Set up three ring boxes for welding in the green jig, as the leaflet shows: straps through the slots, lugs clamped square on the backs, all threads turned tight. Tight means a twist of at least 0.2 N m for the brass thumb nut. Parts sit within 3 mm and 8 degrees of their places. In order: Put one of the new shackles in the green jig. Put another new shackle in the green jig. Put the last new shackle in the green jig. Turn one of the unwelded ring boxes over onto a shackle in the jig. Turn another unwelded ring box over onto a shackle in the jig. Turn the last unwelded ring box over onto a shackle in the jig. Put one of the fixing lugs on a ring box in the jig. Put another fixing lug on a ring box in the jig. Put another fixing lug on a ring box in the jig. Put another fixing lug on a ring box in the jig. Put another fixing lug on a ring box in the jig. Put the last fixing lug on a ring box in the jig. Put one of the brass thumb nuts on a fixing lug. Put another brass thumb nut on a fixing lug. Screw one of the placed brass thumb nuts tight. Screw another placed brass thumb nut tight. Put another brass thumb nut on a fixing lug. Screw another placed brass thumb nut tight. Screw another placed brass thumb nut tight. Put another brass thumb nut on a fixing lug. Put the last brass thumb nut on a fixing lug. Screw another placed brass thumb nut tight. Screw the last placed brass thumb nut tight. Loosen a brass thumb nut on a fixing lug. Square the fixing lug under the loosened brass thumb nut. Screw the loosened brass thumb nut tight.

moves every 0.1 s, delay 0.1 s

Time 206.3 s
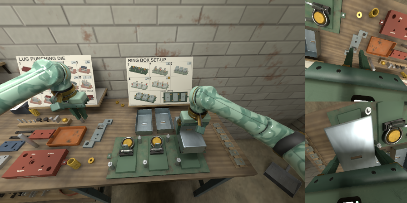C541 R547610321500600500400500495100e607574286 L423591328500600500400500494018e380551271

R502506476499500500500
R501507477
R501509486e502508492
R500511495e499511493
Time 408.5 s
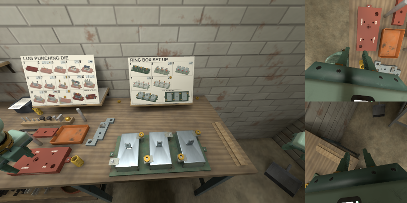C541 R641601293532588535572502431040e637528210 L386601284475597503513500599040e364541221

R504498490501490498500
R500499495
L500500500
R501501500500500500500
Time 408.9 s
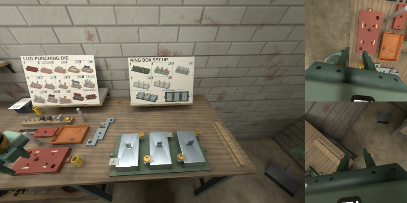C541 R643600290529587540581500441040e634526201 L385601283474597503511500599040e364541218

R500500500
B501500497
B502500487
B504501472
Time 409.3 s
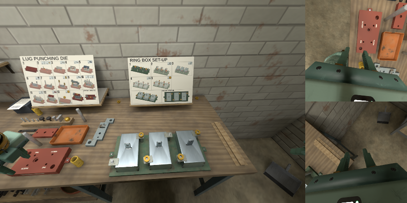C541 R643600290529587540581500441040e634526202 L385601283474597503511500599040e364541218

B507501459
B510501447
B511501438
B512501430
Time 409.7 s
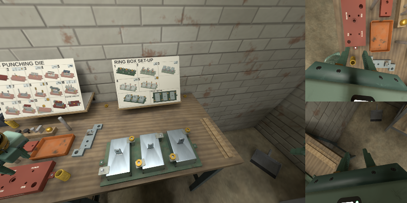C541 R643600290529587540581500441040e634526204 L385601283474597503511500599040e364541214

B512502427
B512502428
B512501430
B511501438
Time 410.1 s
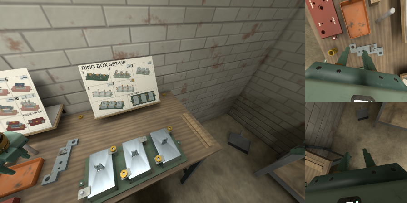C541 R643600290529587540581500441040e634526204 L385601283474597503511500599040e364541214

B510501448
B508501458
B505501472
B502500487
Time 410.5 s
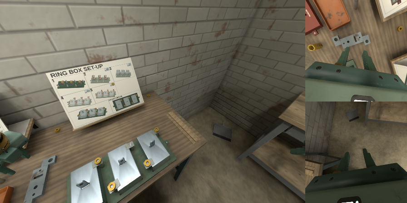C541 R643600290529587540581500441040e634526202 L385601283474597503511500599040e364541217

hold
hold
hold
R500500500
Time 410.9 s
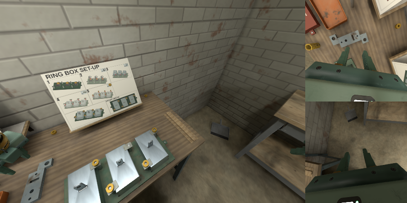C541 R643600290529587540581500441040e634526201 L385601283474597503511500599040e364541219

hold
hold
L493496506500500503500
L486495514501500506500
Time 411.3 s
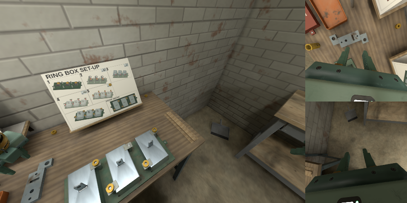C541 R643600290529587540581500441040e634526201 L384601284474596503511500599040e364541219

L483501528
L481509540500501501500
L481513546
L482514548500501499500
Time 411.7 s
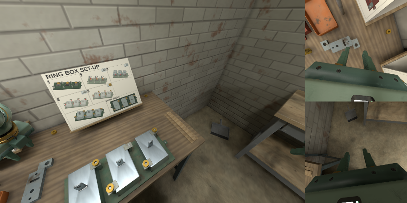C541 R643600290529587540581500441040e634526201 L377603297470595503511501599040e364540228

L483514548
L482514548501501499500
L482513548
L481514548502501499500e514503542
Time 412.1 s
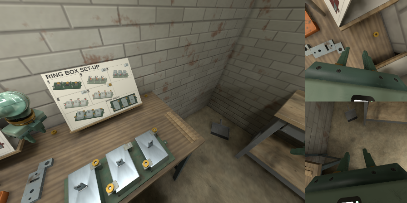C541 R643600290529587540581500441040e634526201 L369609318472596502512501599040e366541246

L481518546
L480522541501501499500
L480532526
L481538514
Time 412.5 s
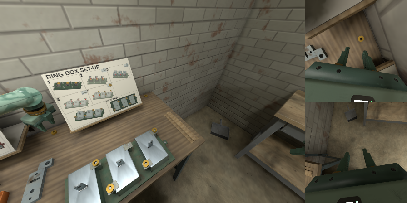C541 R643601290529587540581500441040e634526202 L361619336475597502513501599040e374545264

L484533506502500501500
L489523502
L494512500
hold
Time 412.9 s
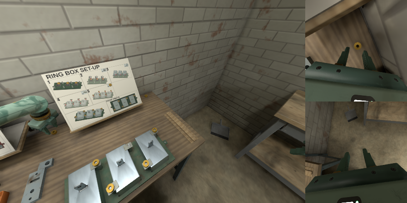C541 R643601290529587540581500441040e634526202 L356632339475597503513501599040e379552270

hold
hold
L496504502
L493509504
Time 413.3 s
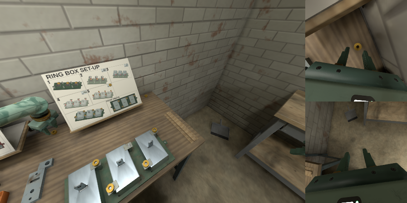C541 R643601290529587540581500441040e634526202 L355632339474597503513500599040e379553270

L494512503
L496511501
L497510500
L497510500
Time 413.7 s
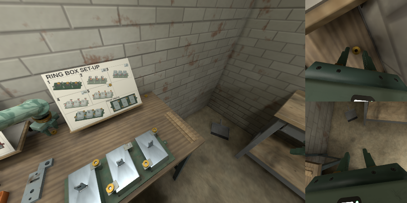C541 R643601290529587540581500441040e634526201 L353637340475597503513500599040e382556273

L498506500
hold
hold
L500499500500500500460
